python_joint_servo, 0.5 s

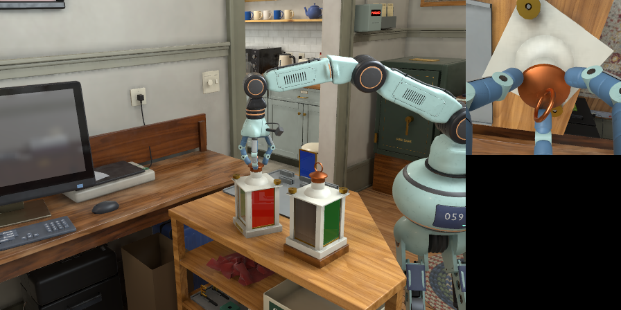R joints 82 55 44 8 80 -20, 86 -669 235, 0 1 -100, 45 -89 -1, 46, tips 0 -30 147, 27 16 147, -27 16 147. Torso joints 272. Base. Camera 1470 -620 693, -95 -9 -30, -8 100 -3
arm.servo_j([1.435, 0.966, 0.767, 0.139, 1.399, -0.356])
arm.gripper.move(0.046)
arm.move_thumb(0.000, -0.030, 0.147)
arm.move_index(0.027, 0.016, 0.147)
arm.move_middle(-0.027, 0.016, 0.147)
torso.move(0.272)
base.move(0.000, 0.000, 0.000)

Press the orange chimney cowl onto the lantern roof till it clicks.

arm.servo_j([1.432, 0.989, 0.777, 0.141, 1.370, -0.367])
arm.gripper.move(0.029)
arm.move_thumb(0.000, -0.023, 0.145)
arm.move_index(0.018, 0.010, 0.144)
arm.move_middle(-0.018, 0.011, 0.144)
